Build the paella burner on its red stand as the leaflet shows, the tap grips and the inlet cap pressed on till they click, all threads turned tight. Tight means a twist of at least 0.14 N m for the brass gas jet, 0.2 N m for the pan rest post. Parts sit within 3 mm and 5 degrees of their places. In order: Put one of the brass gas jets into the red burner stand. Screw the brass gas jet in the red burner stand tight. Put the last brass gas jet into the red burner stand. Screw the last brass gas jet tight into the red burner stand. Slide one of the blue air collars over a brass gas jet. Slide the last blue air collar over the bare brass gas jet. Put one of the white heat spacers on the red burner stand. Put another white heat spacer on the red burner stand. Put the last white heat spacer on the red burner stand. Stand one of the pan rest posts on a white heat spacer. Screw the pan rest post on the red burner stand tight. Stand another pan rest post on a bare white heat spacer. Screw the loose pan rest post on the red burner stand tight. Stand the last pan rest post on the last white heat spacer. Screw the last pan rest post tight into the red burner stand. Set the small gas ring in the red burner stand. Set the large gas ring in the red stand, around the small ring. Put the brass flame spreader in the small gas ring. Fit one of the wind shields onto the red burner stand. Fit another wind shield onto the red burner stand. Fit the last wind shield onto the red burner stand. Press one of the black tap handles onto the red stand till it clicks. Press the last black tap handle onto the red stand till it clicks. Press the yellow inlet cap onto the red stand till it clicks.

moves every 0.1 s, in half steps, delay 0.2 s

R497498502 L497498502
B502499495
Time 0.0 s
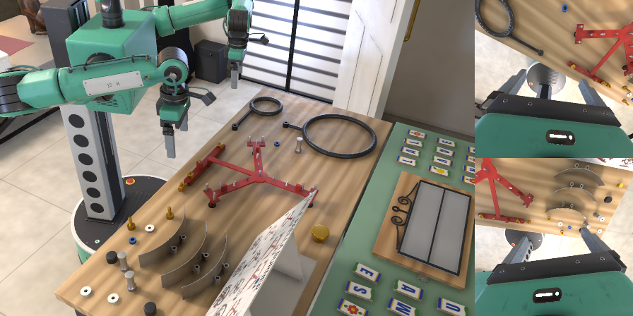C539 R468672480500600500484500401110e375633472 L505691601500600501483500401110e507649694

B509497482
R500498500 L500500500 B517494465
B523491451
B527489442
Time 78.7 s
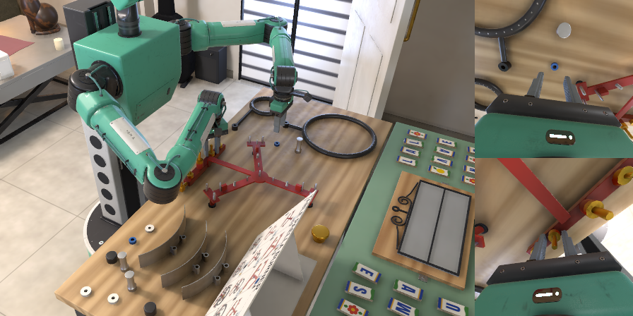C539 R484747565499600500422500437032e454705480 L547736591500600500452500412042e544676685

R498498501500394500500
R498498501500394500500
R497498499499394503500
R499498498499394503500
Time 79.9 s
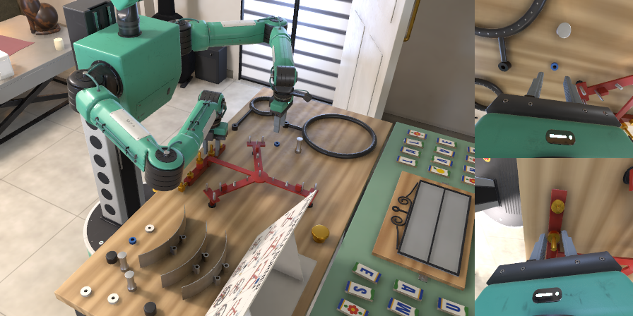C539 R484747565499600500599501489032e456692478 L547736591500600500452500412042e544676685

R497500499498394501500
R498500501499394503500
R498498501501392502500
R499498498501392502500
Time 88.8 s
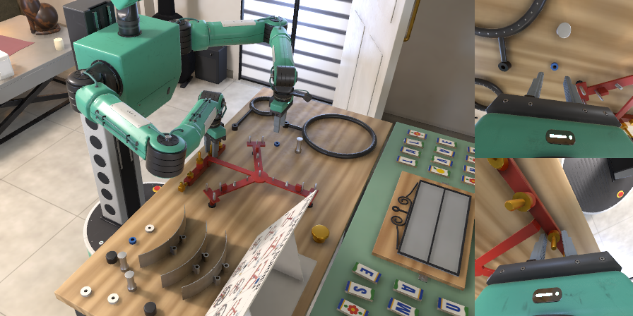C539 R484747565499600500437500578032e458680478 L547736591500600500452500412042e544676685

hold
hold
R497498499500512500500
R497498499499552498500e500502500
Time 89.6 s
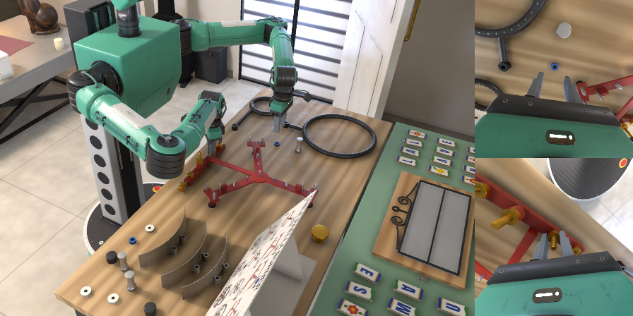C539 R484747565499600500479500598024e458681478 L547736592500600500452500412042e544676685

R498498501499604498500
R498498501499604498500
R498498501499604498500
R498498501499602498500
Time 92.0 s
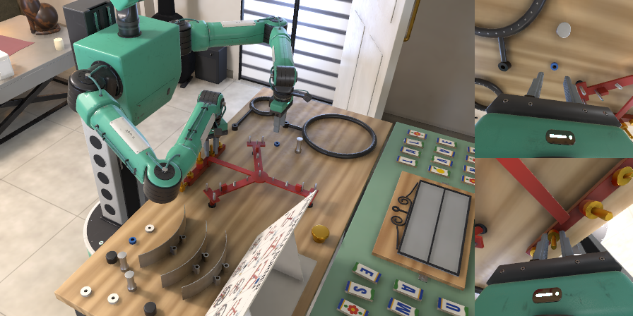C539 R484747565499600500410499456023e454706480 L547736591500600500452500412042e544676685

hold
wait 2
R500500500499524498500
R500500500499548498500
R498500501500556500500
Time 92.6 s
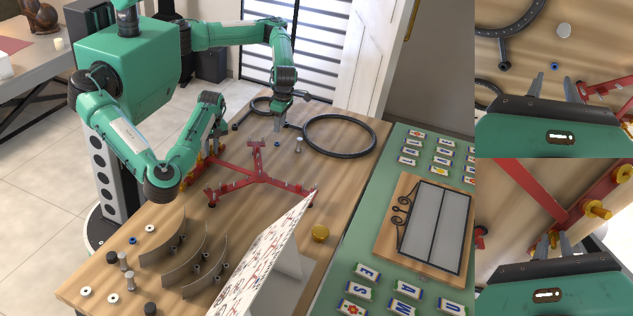C539 R484747565499600500409499458023e453706480 L547736591500600500452500412042e544676685

R498500501502552499500
R498500501501532497500
hold
hold
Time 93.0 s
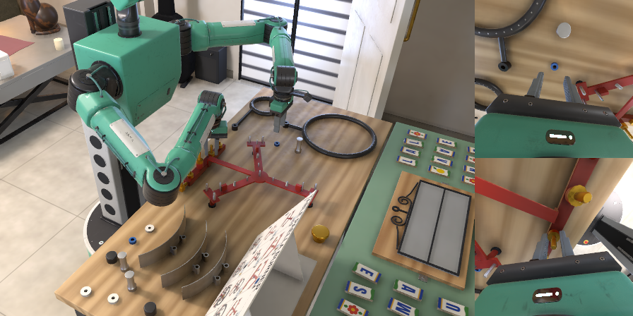C539 R484747565500600500400500496024e453710481 L547736591500600500452500412042e544676685

R498498501500500500510
R498498501500500500508
hold
hold
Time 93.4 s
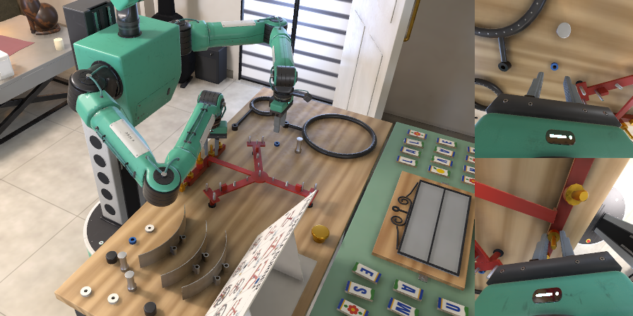C539 R484747565500600500400500497033e453710481 L547736591500600500452500412042e544676685

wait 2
R497472499500494500500e509468495 L496520497
R496444497500488500500e517428486 L494544497
R496420493500482500500e518402483 L495554498
R490410482500478500510e505396475 L496554500
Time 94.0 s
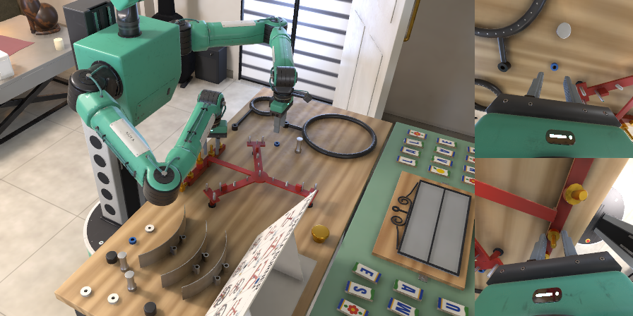C539 R484745565500600500400500495031e454707480 L547737591500600500452500412042e544677685

R476422456500476500500e473406458 L497548499
R460446431499476503500e438428436 L497540499
R451470415501478502500e411460428 L496526497
R448484408500478500500 L497518499
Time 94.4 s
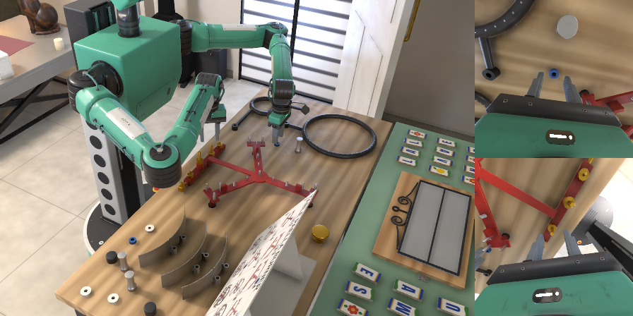C539 R481726559500600500403500477041e449682470 L546751591500600500452500412042e544683684

R448494408500478500500 L497508499
R448500408499476503500
R449500410499476503500 L498498501
R449500410500478500500
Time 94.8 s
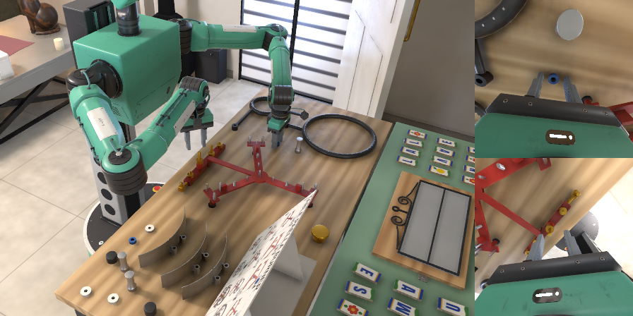C539 R470723538500600500408500460041e424680456 L546754591500600500452500412042e544684684

R449500410500478500500
R449500410498476501500
R449500410498476501500
R450500411499478503500
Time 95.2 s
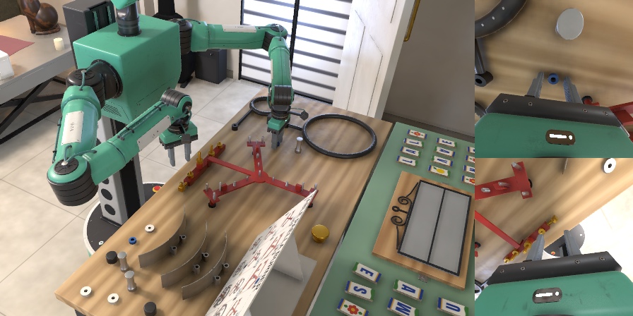C539 R460723520500600501416501446041e402680450 L546754591500600500452500412042e544684684

R449500410499478503500
R450500409500476500500
R450502411500476500500
R449502410500476500500
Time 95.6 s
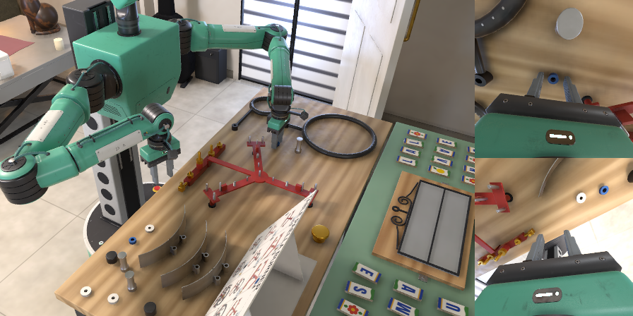C539 R447724497500600500428500431041e365678451 L546754591500600500452500412042e544684684

R450506411498476501500
R450514413498476501500
R458526423500478500500e440496528
R465536439500482500500
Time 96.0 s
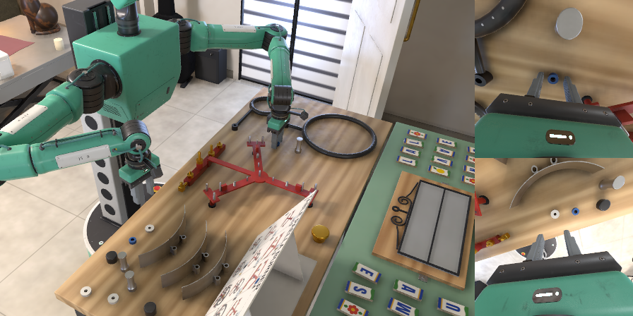C539 R436725477500600500442500419041e344674458 L546754591500600500452500412042e544684684

R480538468498488501500
R493534490498494501500
R500520500
hold
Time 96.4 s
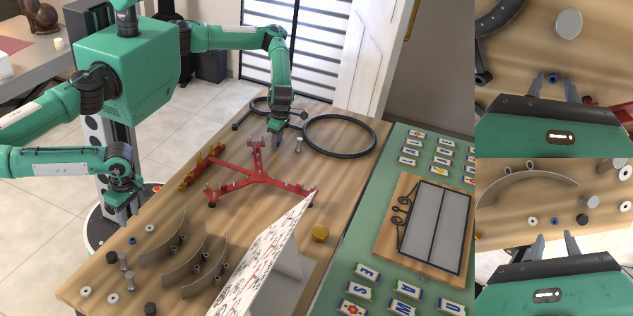C539 R430732466500600500452500412041e338674462 L546754591500600500452500412042e544684684

R499498503499500498500
hold
hold
hold
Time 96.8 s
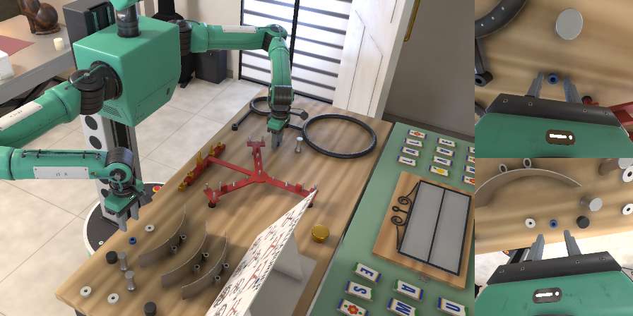C539 R430735466500600500452500412041e338674462 L546754591500600500452500412042e544684684

R499498503
R500498504 L499500503
R501498506
hold
hold
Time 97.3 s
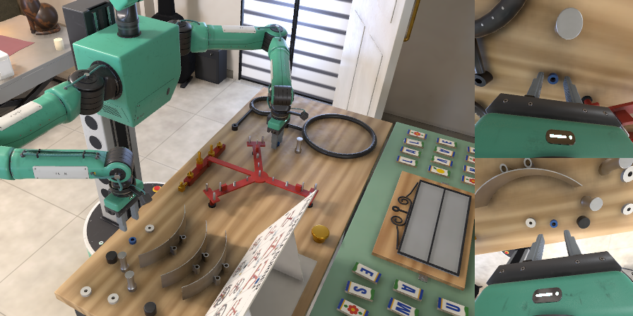C539 R430735466500600500452500412041e338674462 L546754591500600500452500412042e544684684

L499498503
hold
L499498503500500500460
L499498503500500500460
L501498502500500500470
hold
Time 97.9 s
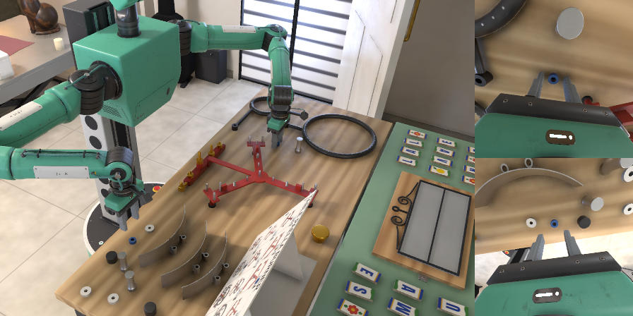C539 R430735466500600500452500412041e338674461 L546754591500600500452500412029e544684684

hold
hold
L498474501
L496446502
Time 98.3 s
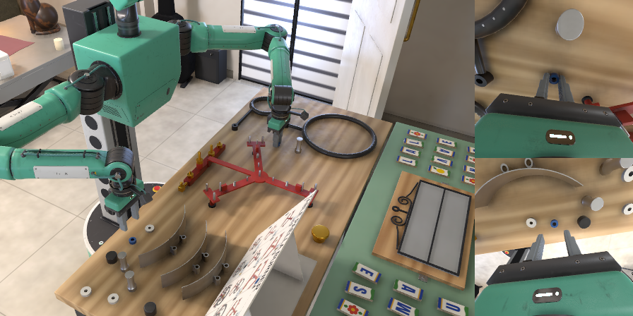C539 R430735466500600500452500412041e338674461 L546754591500600500452500412019e544684684

L496420502
L490406499
L466412487
L437430475
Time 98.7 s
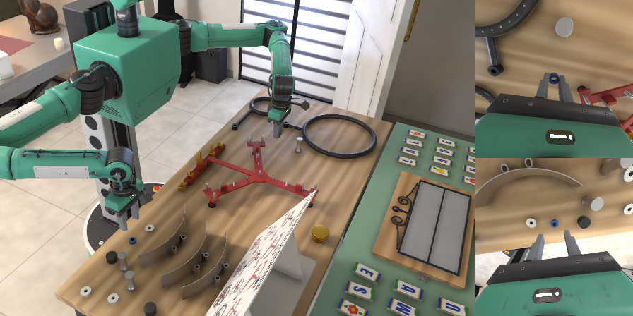C539 R430735466500600500452500412041e338674462 L546741591500600500452500412019e544680685

L416452466e510474456
L406472460e512482446
L400484459e511486437
L398492460
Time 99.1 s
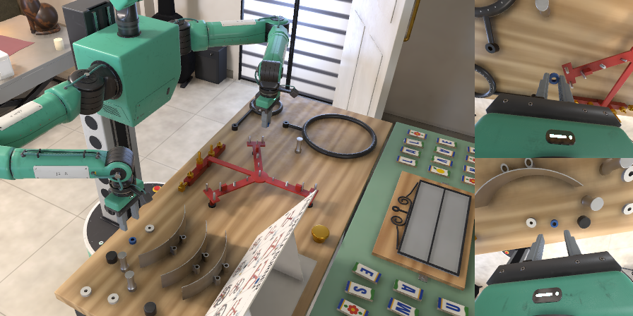C539 R430735466500600500452500412041e338674461 L528727583500600500452500412019e546672676

L400494459
L400494459
L401498460
L401504460
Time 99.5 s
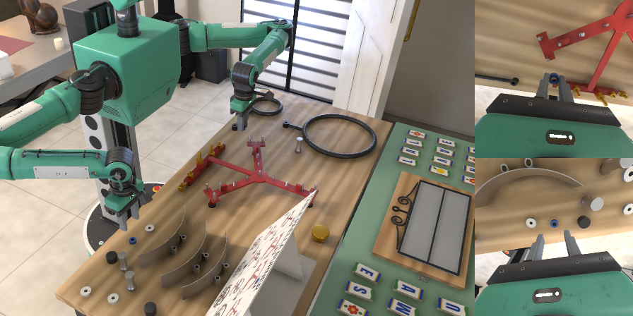C539 R430735466500600500452500412041e338674461 L506726574500600501452501412019e547670658

L407514464
L422526470
R499498503 L451534481
L478536494
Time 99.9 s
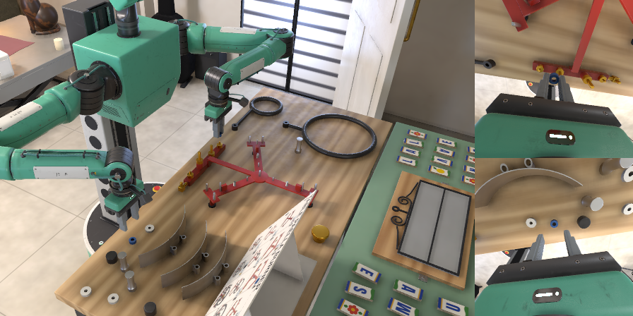C539 R430735466500600500452500412041e338674461 L486729566500600501452501412019e545672638

L494522501
hold
hold
hold
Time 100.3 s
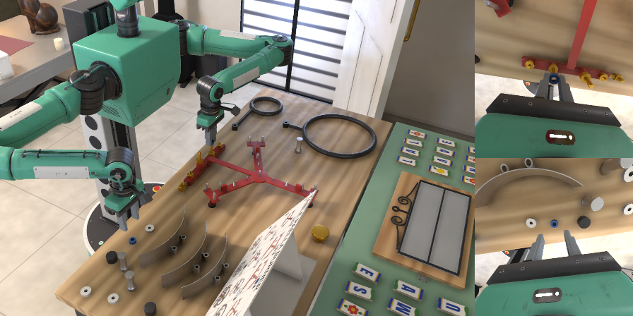C539 R430735466500600500452500412041e338674461 L483734564500600500452500412019e545676635

hold
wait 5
L500502504
L501506506
L500508504
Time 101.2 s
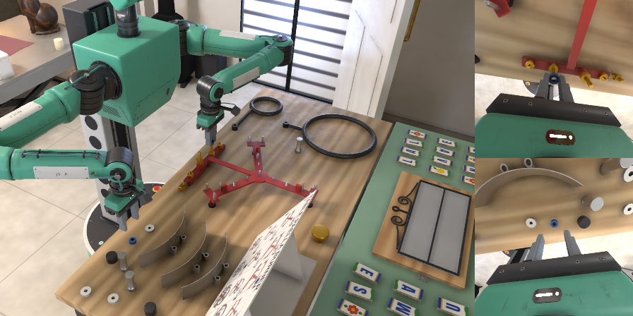C539 R430735466500600500452500412041e338674461 L483734564500600500452500412019e545675635

L499508503
L499508503
L501508502e500498500
L501508502
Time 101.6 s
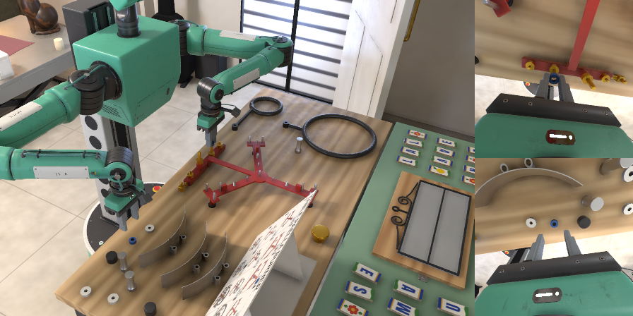C539 R430735466500600500452500412041e338674461 L483736565500600500452500412019e545677636

L499508503
L499510503
L499508503
L499508503
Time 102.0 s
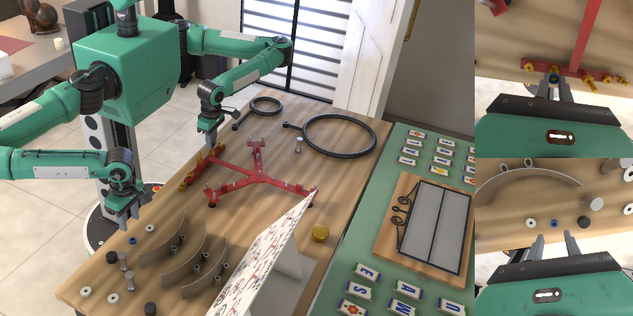C539 R430735466500600500452500412041e338674461 L483738565500600500452500412019e545677636

L499508503499498498500
L499510503
L499510503500500500500
L499510503
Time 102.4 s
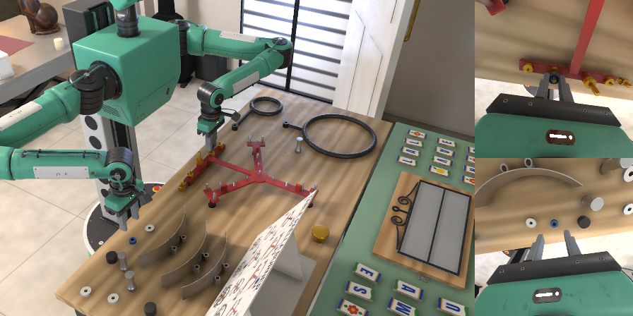C539 R430735466500600500452500412041e338674461 L483740565500600500453500412019e545678636

L499508503
L499508503
L501508502
L501508502
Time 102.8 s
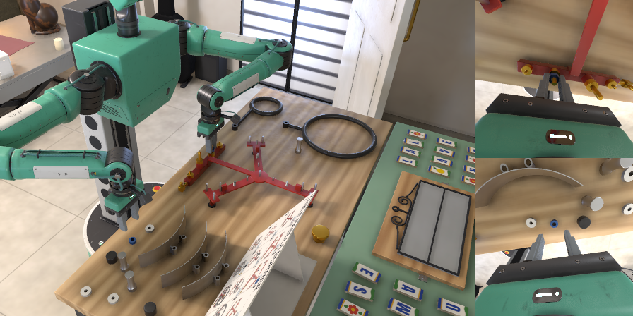C539 R430735466500600500452500412041e338674461 L483743565500600500453500412019e545680636

L499506503
L499504503
hold
hold
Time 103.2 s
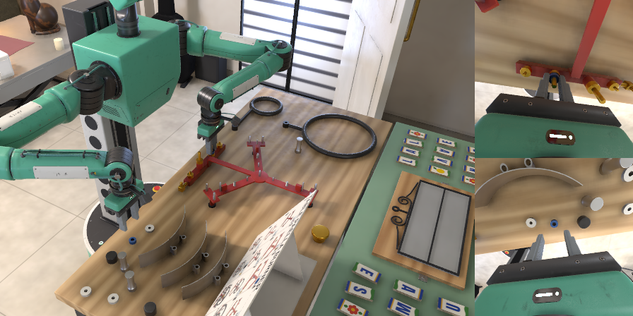C539 R430735466500600500452500412041e338674461 L483745565500600500453500412019e544681635

L499500503500500500512
hold
hold
hold
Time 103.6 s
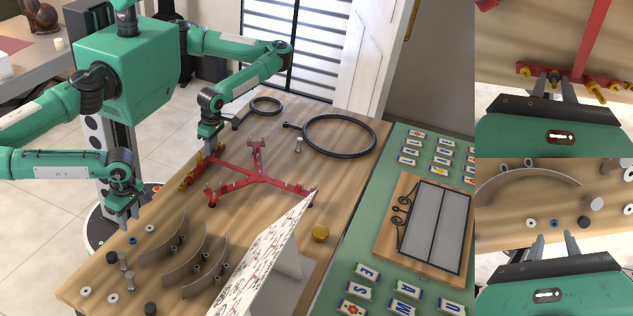C539 R430735466500600500452500412041e338674461 L483745565500600500453500412031e544681635

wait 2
R499520503 L499472503
R499544503 L502444504
R498554501 L516426505
R500554500 L534422511500500500512
R501546502 L561440519
